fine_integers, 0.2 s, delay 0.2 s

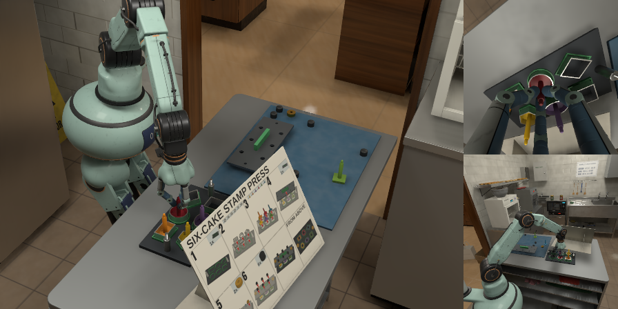R 352 -440 71, 1 0 -100, 93 37 1, 6, tips 0 -11 146, 10 5 147, -10 6 146. Base. Camera 859 -1611 1211, -23 76 -61, 95 30 2
35216,-43991,7080,17532,25970,145,627,0,-1060,14594,963,532,14651,-1024,585,14632,0,0,0

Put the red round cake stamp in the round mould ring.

35215,-43984,7842,17530,25969,142,1566,0,-1769,14609,1535,877,14679,-1569,925,14665,-1,1,0
